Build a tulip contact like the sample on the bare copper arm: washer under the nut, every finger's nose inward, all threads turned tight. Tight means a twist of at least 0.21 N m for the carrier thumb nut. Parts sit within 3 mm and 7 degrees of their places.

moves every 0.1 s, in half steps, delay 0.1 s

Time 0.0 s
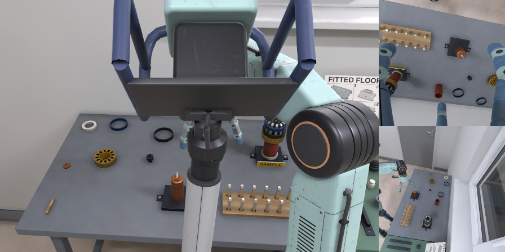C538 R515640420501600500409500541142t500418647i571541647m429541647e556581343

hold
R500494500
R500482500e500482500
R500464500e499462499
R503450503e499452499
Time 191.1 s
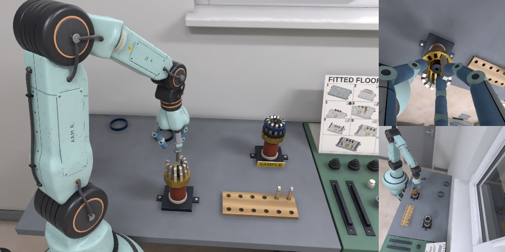C538 R491673441505600499598495482025t500466646i513505649m488505649e445557387

hold
hold
R500498500
hold
hold
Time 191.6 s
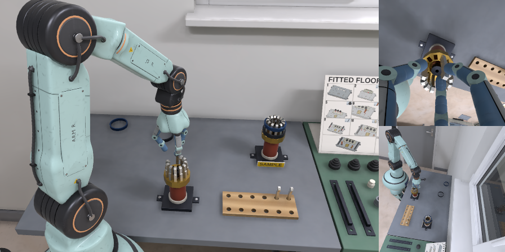C538 R491674441505600500598495482025t500466646i513505649m488505649e446557387

hold
R499502496500494497500
R498504491502486493500
R496504490502486493500
R497504494502492496500
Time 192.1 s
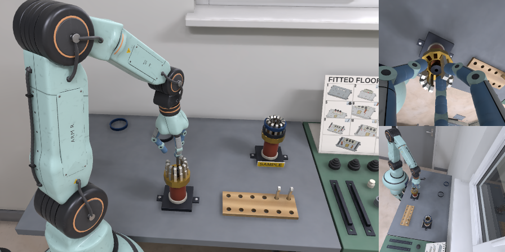C538 R491674439508600501599492489025t500466646i513505649m488505649e444557386

R499506499
R500506500
R501506501
R500508500
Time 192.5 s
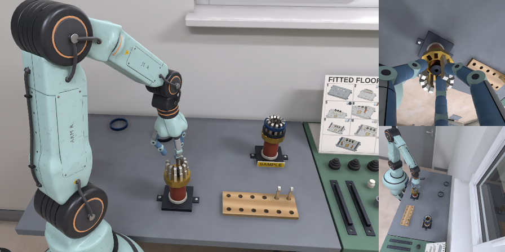C538 R491676439509600501599491491025t500466646i513505649m488505649e444557386

R500510500
R500510500
R500510500
R500512500
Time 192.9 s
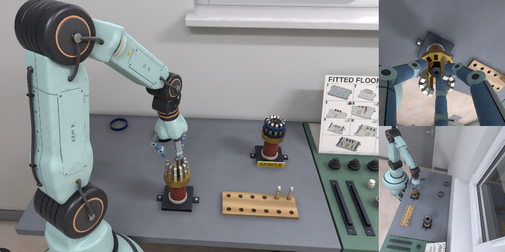C538 R491678439509600501599491491025t500466646i513505649m488505649e445557387

R500510500
R500506500
hold
hold
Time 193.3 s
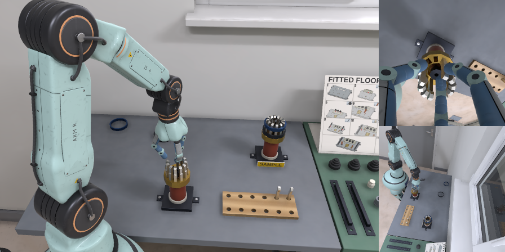C538 R491679439509600501599491491025t500466646i513505649m488505649e446558388

hold
Ri496500498m504500498
Ri501500500m499500500
Rt500497500i502501500m498501500
Rt500496500i503502500m497502500
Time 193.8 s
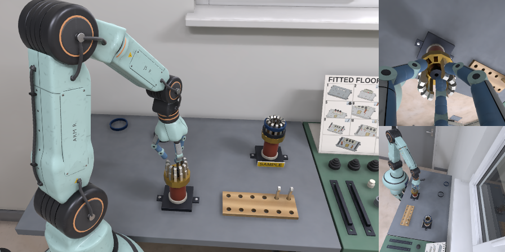C538 R491679439509600501599491491027t500466646i514506649m486506649e446558388

Rt500499500
Rt500505500i503502500m497502500
Rt500508500i509507499m490507499
Rt500509500i507506498m492506498
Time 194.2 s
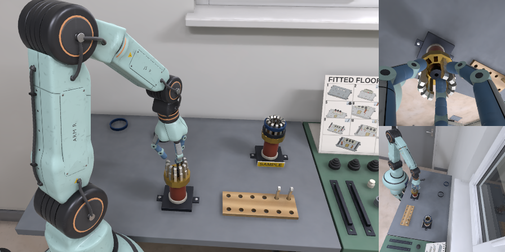C538 R491679439509600501599491491032t500468646i518509649m482509648e446558388

Rm495504498
hold
R500490500i500501500m500501500
R501476499
